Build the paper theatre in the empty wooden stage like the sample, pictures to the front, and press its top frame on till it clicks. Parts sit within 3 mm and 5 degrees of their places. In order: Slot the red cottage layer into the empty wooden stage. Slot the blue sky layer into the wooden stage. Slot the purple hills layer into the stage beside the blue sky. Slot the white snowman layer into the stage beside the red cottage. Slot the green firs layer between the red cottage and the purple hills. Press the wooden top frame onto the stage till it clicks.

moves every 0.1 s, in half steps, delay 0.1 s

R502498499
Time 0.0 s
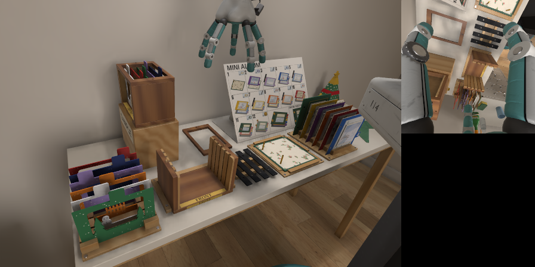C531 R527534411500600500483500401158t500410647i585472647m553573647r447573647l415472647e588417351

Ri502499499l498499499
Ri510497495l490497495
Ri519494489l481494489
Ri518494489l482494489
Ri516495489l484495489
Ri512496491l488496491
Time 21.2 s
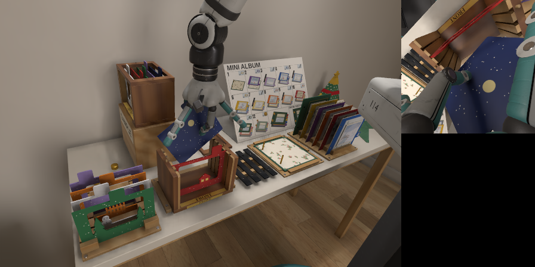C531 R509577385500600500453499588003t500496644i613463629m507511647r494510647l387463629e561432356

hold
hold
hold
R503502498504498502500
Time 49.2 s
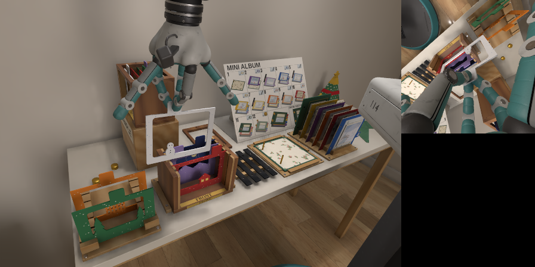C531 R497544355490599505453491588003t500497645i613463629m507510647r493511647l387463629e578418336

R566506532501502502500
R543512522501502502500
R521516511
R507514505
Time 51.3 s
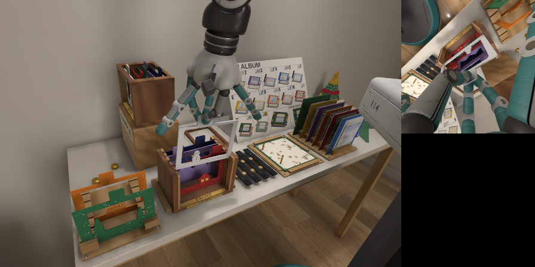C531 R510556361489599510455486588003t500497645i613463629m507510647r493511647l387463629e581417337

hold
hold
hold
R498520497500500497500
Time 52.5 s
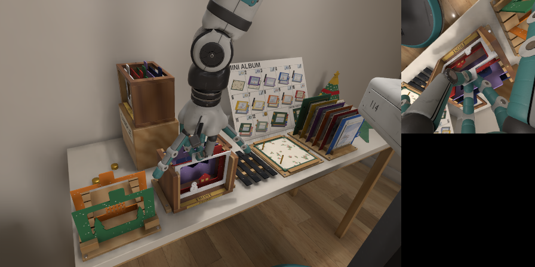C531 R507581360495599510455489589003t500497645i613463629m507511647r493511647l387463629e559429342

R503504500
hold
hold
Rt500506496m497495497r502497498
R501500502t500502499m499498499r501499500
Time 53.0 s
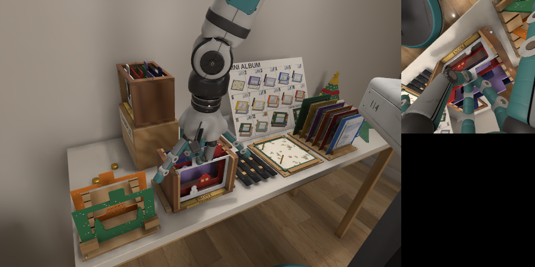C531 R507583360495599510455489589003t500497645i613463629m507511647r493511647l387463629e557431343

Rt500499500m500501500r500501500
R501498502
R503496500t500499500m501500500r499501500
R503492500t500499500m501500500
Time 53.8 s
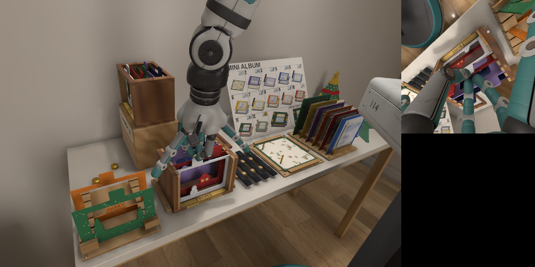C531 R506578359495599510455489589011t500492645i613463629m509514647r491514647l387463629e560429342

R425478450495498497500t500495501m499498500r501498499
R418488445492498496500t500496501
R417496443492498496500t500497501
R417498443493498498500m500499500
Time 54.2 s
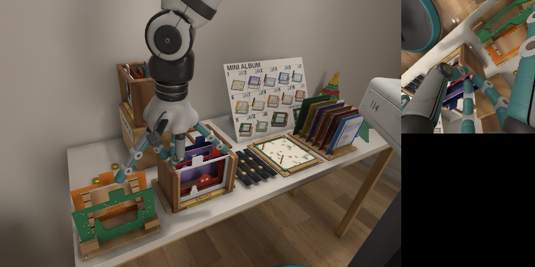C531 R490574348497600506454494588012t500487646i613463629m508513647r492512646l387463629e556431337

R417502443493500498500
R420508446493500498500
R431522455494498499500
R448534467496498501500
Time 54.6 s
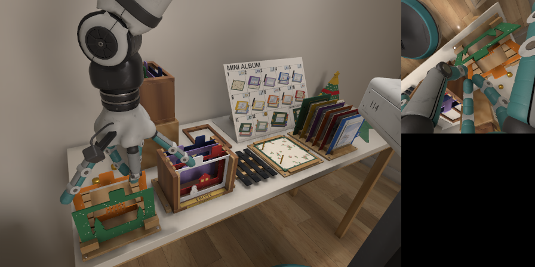C531 R472576336500600502453498588013t500486647i613463629m509512647r492512646l387463629e546440333

R474540483
R495536497
R504520502
R502504503
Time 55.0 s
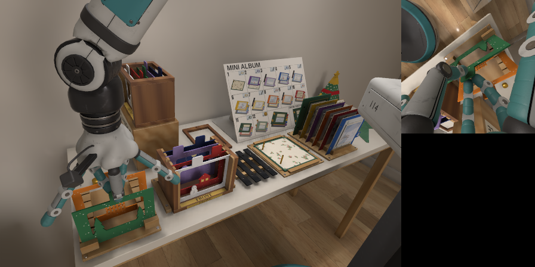C531 R467584332500600500452500588013t500486647i613463629m509512647r492512646l387463629e539448331

hold
hold
Rt500507499m498497500r502496500
Rt500509497m497495498r503495498
Rt500509497m496495498r503495498
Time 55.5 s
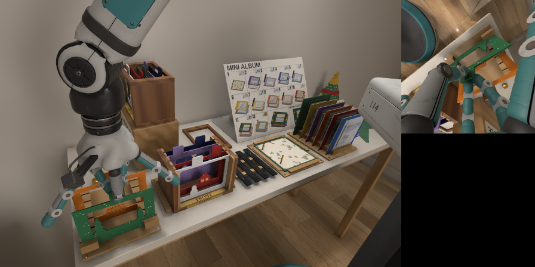C531 R467584333500600500452500588009t500489646i613463629m508511647r492511647l387463629e539448331

R503498500t500510495m496494497r504494497
Rt500510495m496495497r504495497
Rm495494496r505495497
hold
Rr504494496
Rt500508496
hold
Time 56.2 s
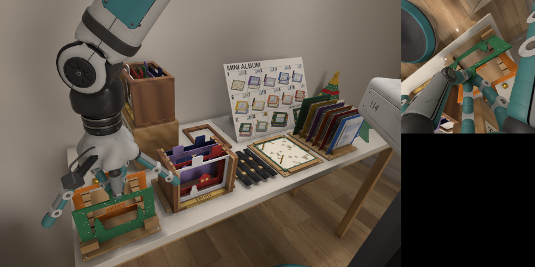C531 R467584332500600500452500588002t500495645i613463629m507509646r494509646l387463629e539448331

hold
R501482502
R501460502
R504434502
R504416502
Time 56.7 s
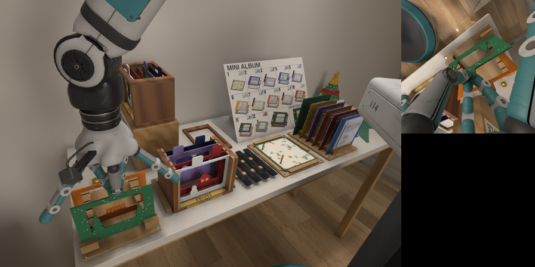C531 R466580332499600500452499588002t500495645i613463629m507509646r493509646l387463629e540446331

R508402507
R513396513
R527400527
R542412541500500497500
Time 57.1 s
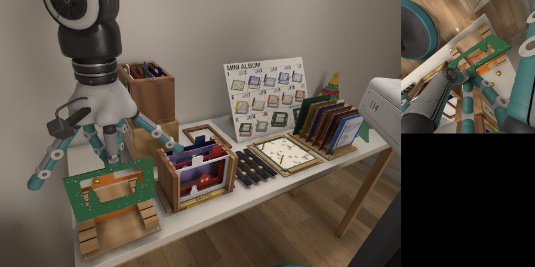C531 R468561333499600500452499588002t500495645i613463629m507509646r493509646l387463629e550436331

R556432555503500498500
R566454565505500496500
R574474572506500495500
R576488575506500495500
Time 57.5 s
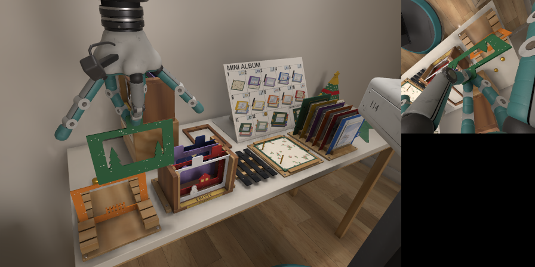C531 R479546344500600502452498588002t500495645i613463629m507509646r493509646l387463629e563426334

R578496576506500498500
R578500576506500498500
R574500572505502496500
R566502565505500496500
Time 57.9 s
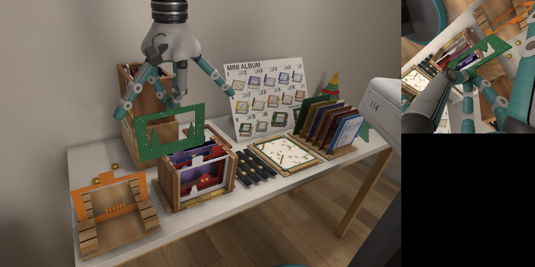C531 R495545360502600506452496588002t500495645i613463629m507509646r493509646l387463629e573421338

R550506550
R533512532
R517514515502502499500
R507514505
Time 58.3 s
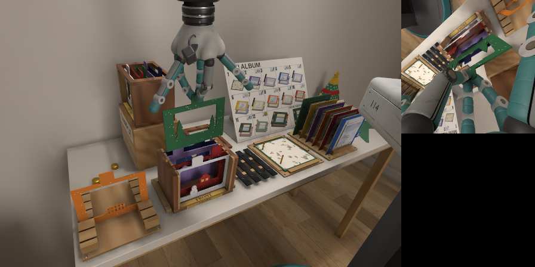C531 R506546371504600508452495588002t500495645i613463629m507509646r493509646l387463629e578419341

R503512500
R503508500
R503504500
hold
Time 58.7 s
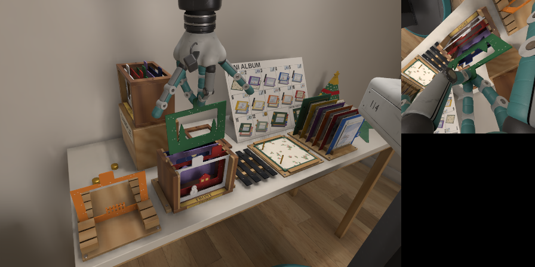C531 R506549372504600508453495588002t500495645i613463629m507509646r493509646l387463629e576420341

hold
hold
R500506500500498500500
R500514500499496498500
R500518500
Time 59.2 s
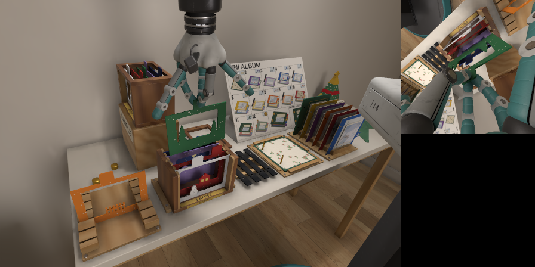C531 R506550372504600508452495588002t500495645i613463629m507509646r493509646l387463629e575420341

R503518500
R502514499498500501500
R499512498498500504500
R501514502498500504500
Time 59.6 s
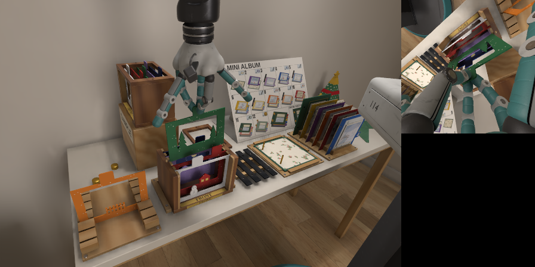C531 R506554371505600508451496587002t500495645i613463629m507509646r493509646l387463629e573421342

R508518504497500505500
R508512504
R504502502500500503500
hold
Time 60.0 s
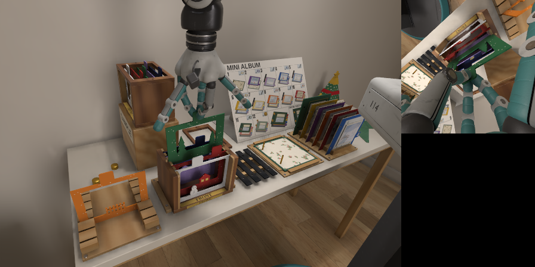C531 R506558372502600506451496587002t500495645i613463629m507509646r493509646l387463629e572422344

hold
hold
hold
R503500500
R502500499
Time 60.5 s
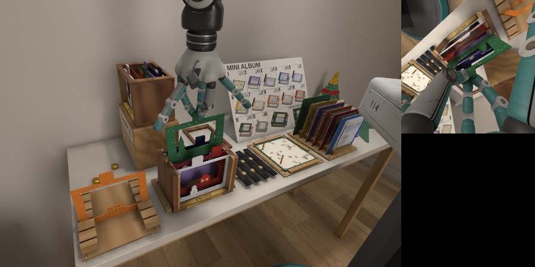C531 R506557372501600506451495587002t500495645i613463629m507509646r493509646l387463629e572422343

hold
hold
hold
R508518504498500501500
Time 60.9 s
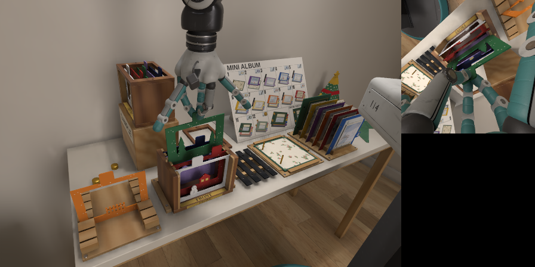C531 R506558371501600506451495587002t500495645i613463629m507509646r493509646l387463629e572422343

R512542506497500505500
R511562507494500505500
R509572505
R505576503496500501500
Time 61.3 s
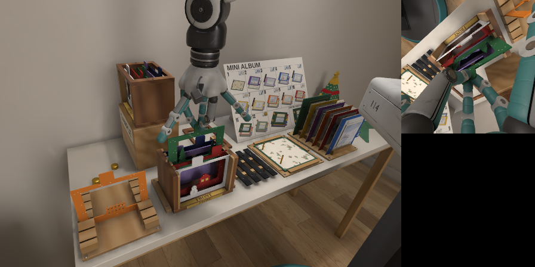C531 R507568372499600503451497587002t500495645i613463629m507509646r493509646l387463629e568424346

R503572500
R501554502497500500500
R503532500
R503514500
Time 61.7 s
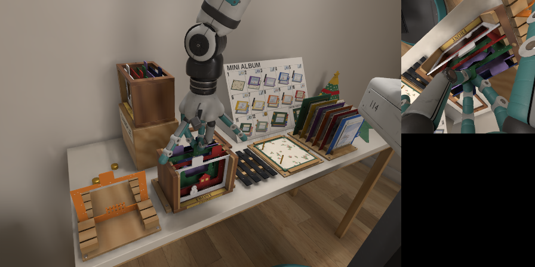C531 R508582372500600501451499587002t500495645i613463629m507509646r493509646l387463629e559432351

hold
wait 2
Rt500504498m498497498r502497498
Rt500501500m500499500r500499500
Rt500499500m500501500r500501500
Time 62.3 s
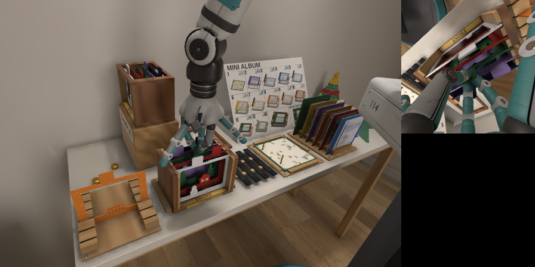C531 R508583372499600501451499587002t500495646i613463629m507509646r493509646l387463629e557433352

Rm500501500r500501500
R503496500t500499499m501501499r499501499
R501494502t500499499
R501482502t500494500m503503500r497503500
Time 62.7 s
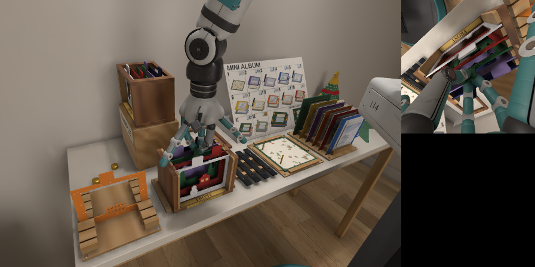C531 R508583372499600501451499587006t500493646i613463629m508511647r493511647l387463629e557433351

R502470503t500489500m505506500r495506500
R504462515500496500500t500486501m506509500r494509500
R506464533500488500500t500486501m507510500r493510500
R508474562500468500500t500487501m507510501r493511501
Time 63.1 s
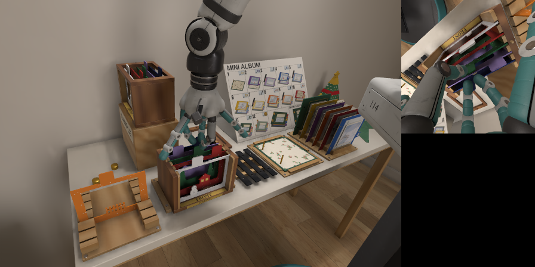C531 R508577374499600501450499587021t500483646i613463629m512515646r489515646l387463629e561430351

R510486587500450500500t500488501m507510501r492511501
R509494592500440500500t500489500m507510500r493510500
R510496587500436500500t500489500m507510500r493510500
R509498579502434499500t500489500m507510500r493510500
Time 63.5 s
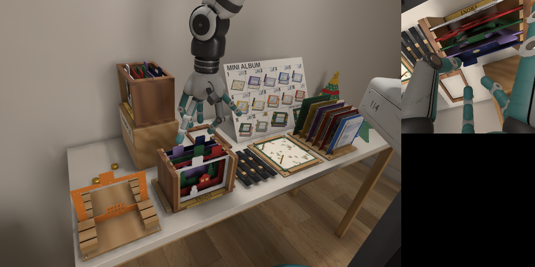C531 R509574390499600500425499567050t500467647i613463629m520527647r480527647l387463629e564431357

R511498575502434499500t500488500m507510500r493510500
R510498574502434499500t500488500m507510500r493510500
R510500574500434500500t500489500m507510500r493510500
R508502575500434500500t500489500m507510500r493510500
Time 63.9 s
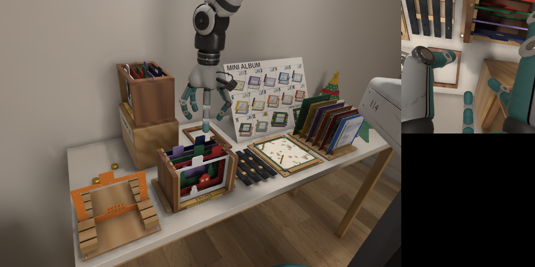C531 R511573406500600500403500524079t500453647i613463629m528538647r472539647l387463629e564434365

R508506578503434500500t500489500m508510500r493510500
R509518582503434500500t500488500m508510500r493510500
R510534584502438499500t500489500m507510500r493510500
R510556574500454500500t500489500m507510500r493509500
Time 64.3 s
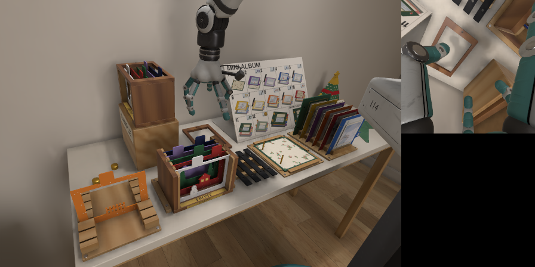C531 R512576423500600500403500475107t500439647i613463629m537550647r464550647l387463629e564440374

R509576559501472502500t500489500m507510500r493509500
R505590539503488500500t500489500m507509500r493509500
R503596520t500489500m506509500r493509500
R502594506m504505499r496505499
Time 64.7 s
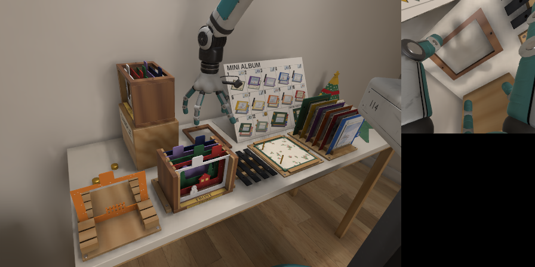C531 R514591437500600500412500453135t500425647i613463629m545562647r455562647l387463629e560454385

R502584499m501502499
R500564497
R500544497
R502522499
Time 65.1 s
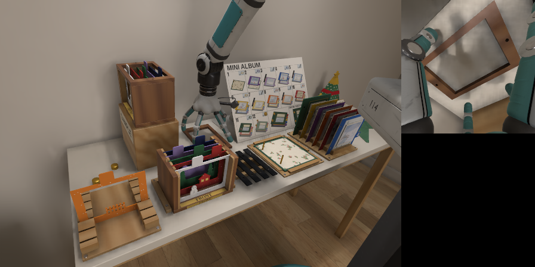C531 R514609438500600500412500453148t500418647i613463629m548567646r452567646l387463629e556466390

hold
hold
hold
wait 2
R502496496
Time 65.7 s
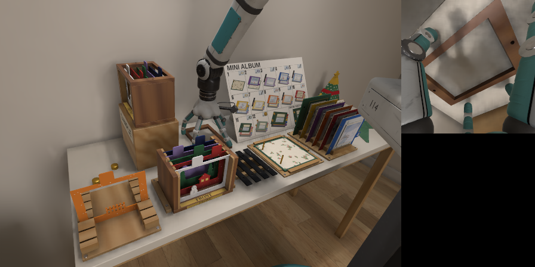C531 R514612438500600500412500453148t500418647i613463629m548567646r452567646l387463629e555469391

hold
R500496497
hold
hold
R499508498t500502499m499498500r502498500
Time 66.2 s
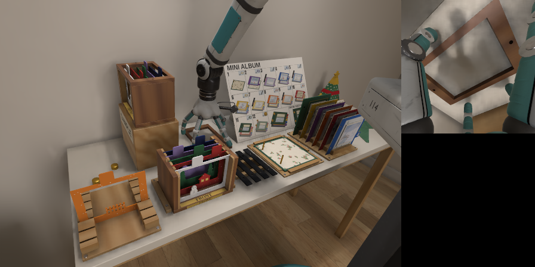C531 R514612437500600500412500453148t500418647i613463629m548567646r452567646l387463629e555468391

R499516498t500505499m497495500r504495500
R502514499t500508499m495493500r505492500
R502506499t500510500m494491500r506491500
R502502499t500509500m493491500r506491500
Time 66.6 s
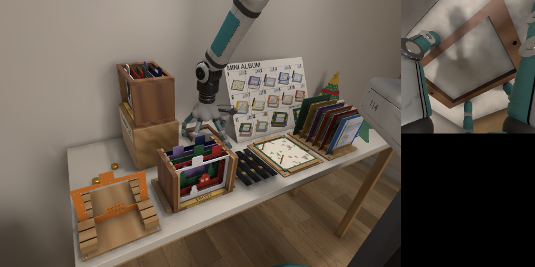C531 R513615437500600500412500453135t500424646i613463629m544561646r456561646l387463629e555470391

Rt500499501m493491500r501499500
Rt500500502i499500501m498497501r503496501l501500501
Rt500508502i495501504m497494501r505492501l505501504
Rt500516501i494502505m496492501r508488501l506502505
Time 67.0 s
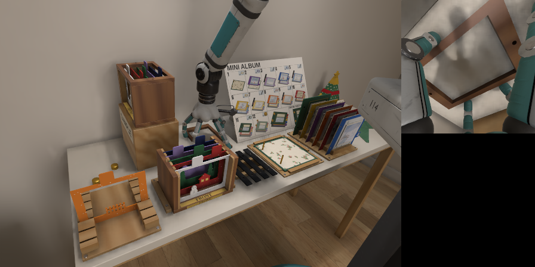C531 R513615437500600501412500453128t500424647i613463629m540557646r459557646l387463629e554471391

Rt500515501i494502505r506490501l506502505
Rt500517500i502499498m494488500r508487500l498499498
Ri502499498r507486500l498499498
hold
Rt500516501i502500497r506487500l498500497
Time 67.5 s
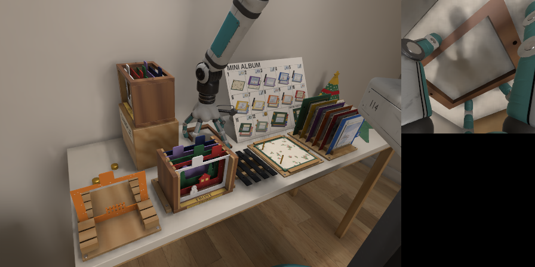C531 R513615437500600500412500453125t500426647i609464632m540556646r460557646l391464632e554471392

Ri502500497l498500497
Rm495489500
Rr505488500
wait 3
R502480499
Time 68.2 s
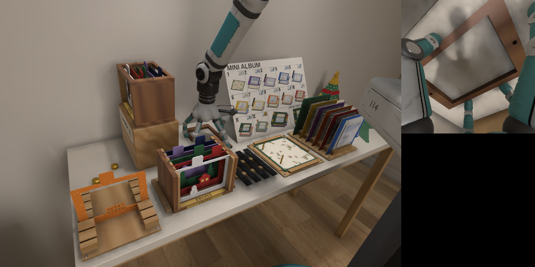C531 R513615437500600500412500453125t500425647i609465631m540556646r460556646l391465631e554471392

R502458499
R502428499
R503408498
R502394493
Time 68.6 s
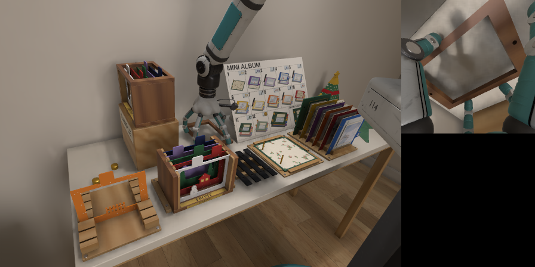C531 R513607438500600501412500453125t500425647i609465631m540556646r460556646l391465631e556465390

R503390488
R507392474500510500500
R513400455498522501500
R518426430497542500500
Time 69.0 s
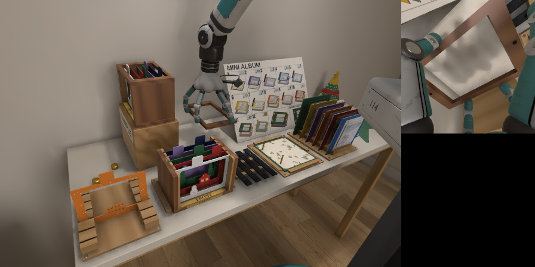C531 R514585435500600501410500456125t500425647i609465631m540556646r460556646l391465631e562448382

R523452413499558498500
R521478407499568498500
R515492409500570500500
R506500411500572500500
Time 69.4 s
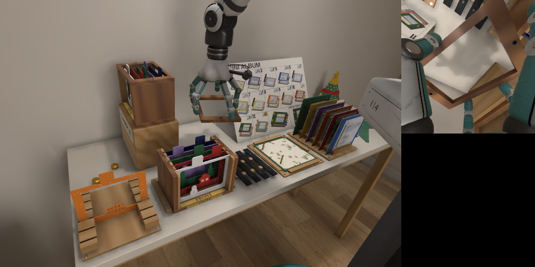C531 R518573418500600501400500493125t500425647i609465631m540556646r460556646l391465631e567435371

R497498416498572501500
R489498417497570500500
R480498416497570500500
R468500413500572500500
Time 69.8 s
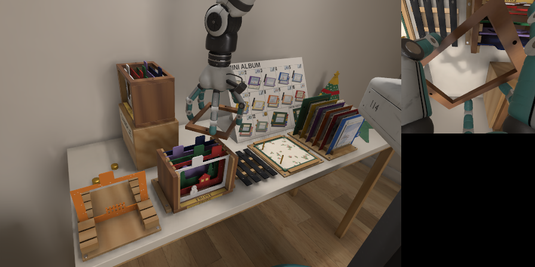C531 R517573400500600501410500544125t500425647i609465631m540556646r460556646l391465631e567430362

R459500412500570500500
R455504413498562501500
R458512421498550501500
R473524450498528501500
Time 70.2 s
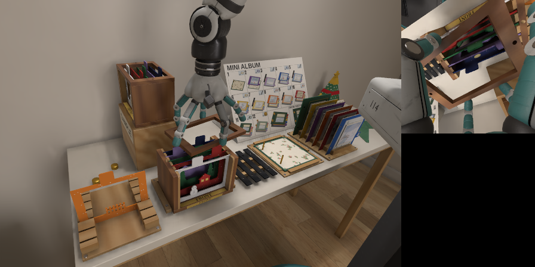C531 R509574381500600501443500582125t500425647i609465631m540556646r460556646l391465631e563430353

R491532479
R500522497
R501506502
hold
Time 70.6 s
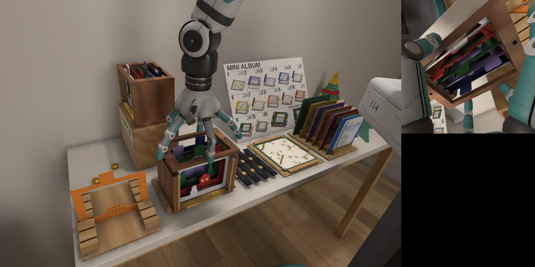C531 R505580374500600500453500589125t500425647i609465631m540556646r460556646l391465631e558433352

hold
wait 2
R502500503
hold
hold
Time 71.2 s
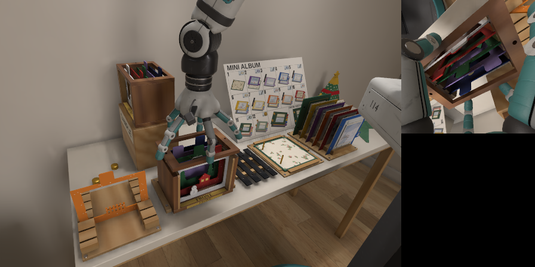C531 R505580374500600500453500588125t500425647i609465631m540556646r460556646l391465631e558433352

R503498500
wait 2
R501502502
R502506503
R504508502499500498500
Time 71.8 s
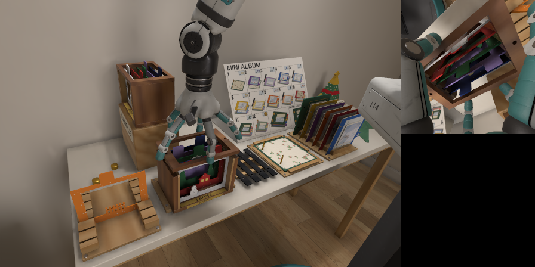C531 R505580374500600500453500588125t500425647i609465631m540556646r460556646l391465631e558433352

R503506500
R502506499
R502506499
R503506500
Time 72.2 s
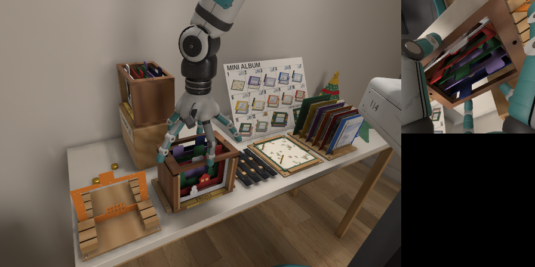C531 R505582374501600500453501588125t500425647i609465631m540556646r460556646l391465631e556434353

R501506502
hold
hold
R503498500
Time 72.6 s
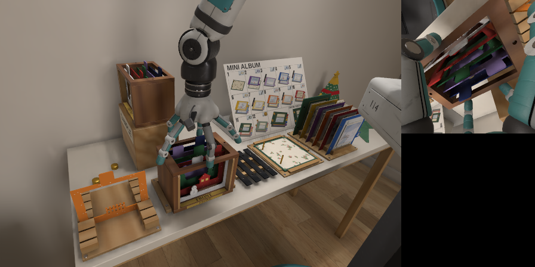C531 R505583375501600500453501588125t500425647i609465631m540556646r460556646l391465631e556435353

hold
Rt500511501i503499498m496494501r503494501l497499498
Rt500528499i502499500m488482500r512482500l498499500
R503500500t500543494i499500502m479471496r520470496l501500502
R503502500t500549492i495502504m477466494r523466494l505502504
R501506502i494502505r521465493l506502505
R501508502i494502505m482465494r518465494l506502505
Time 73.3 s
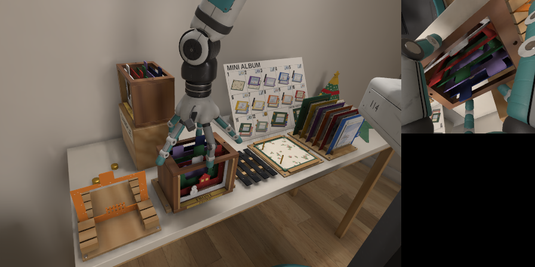C531 R505584374501600500453500588122t500427646i609465632m536556647r464556646l391465632e556435353

R503510500i494502505m487465494r513465495l506502505
R503512500t500548492i494502504m490465494r511465495l506502504
R503514500i494502504m490464494r510464495l506502504
R503516500i493502504m491463494r509463495l507502504
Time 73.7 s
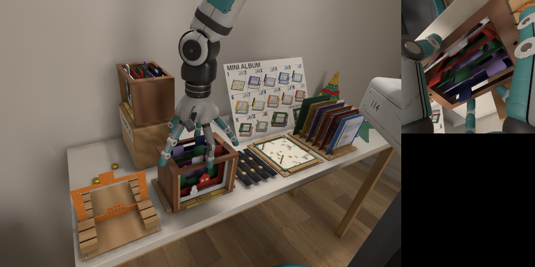C531 R505584374501600499453501588118t500426646i602467638m532555646r468556646l398467638e555436353

R504518502i493502504m492464494r508463495l507502504
Ri493502504m484468494r516467494l507502504
hold
hold
R503510500t500525500i497501502m492483499r508483499l503501502
